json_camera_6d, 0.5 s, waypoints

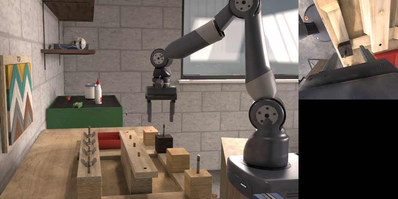R 42 72 1265, -2 99 13, -99 0 -17, 72. Base. Camera 403, 1 -99 -13
{"arm": {"position": [0.042, 0.072, 1.265], "rotation": [0.171, 0.127, -0.977, -0.985, 0.004, -0.172], "gripper": 0.072}, "base": [0.000, 0.000, 0.000]}

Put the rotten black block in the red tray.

{"arm": {"position": [0.056, 0.112, 1.303], "rotation": [0.171, 0.133, -0.976, -0.985, 0.008, -0.172], "gripper": 0.072}, "base": [0.000, 0.000, 0.000]}
